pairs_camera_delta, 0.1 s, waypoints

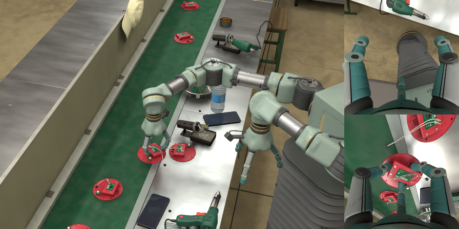R -72 131 1945, -2 79 61, 48 54 -69, 49, tips 0 -32 146, 28 15 146, -29 16 146. L 258 157 1557, -2 78 63, -50 -55 67, 142, tips 0 82 147, 71 -41 147, -71 -41 147. Camera 1402, 2 -78 -63

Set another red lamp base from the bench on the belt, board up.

R: position x=-26 y=-3 z=+6 rotation rx=-0.3 ry=+12.5 rz=+10.4 grip=-14 thumb thumb_x=+0 thumb_y=+11 thumb_z=-4 index index_x=-14 index_y=-7 index_z=-4 middle middle_x=+16 middle_y=-8 middle_z=-5 | L: position x=+1 y=+0 z=+0 rotation rx=+0.0 ry=-0.1 rz=+0.1
